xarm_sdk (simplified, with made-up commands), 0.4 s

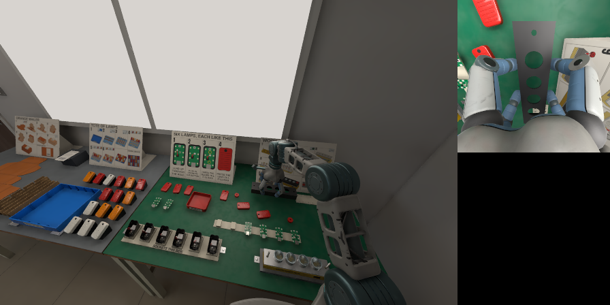R 627 43 77, 1 0 -100, 67 -74 0, 80, tips 0 -49 157, 50 0 157, 0 50 157, -50 0 157. Base. Camera 28 177 711, 81 13 -57, 15 -99 0
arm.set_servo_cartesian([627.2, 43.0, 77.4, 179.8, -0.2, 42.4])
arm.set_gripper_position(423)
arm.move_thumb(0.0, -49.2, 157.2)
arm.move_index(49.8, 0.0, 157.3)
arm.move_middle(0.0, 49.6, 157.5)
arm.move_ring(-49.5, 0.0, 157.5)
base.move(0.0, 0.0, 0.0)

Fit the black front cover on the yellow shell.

arm.set_servo_cartesian([531.8, 25.7, 101.4, 179.9, 0.1, 42.6])
arm.set_gripper_position(344)
arm.move_thumb(0.0, -40.0, 155.6)
arm.move_index(34.9, 0.0, 154.4)
arm.move_middle(0.0, 35.1, 154.9)
arm.move_ring(-34.8, 0.0, 154.6)
base.move(0.0, 0.1, 0.0)
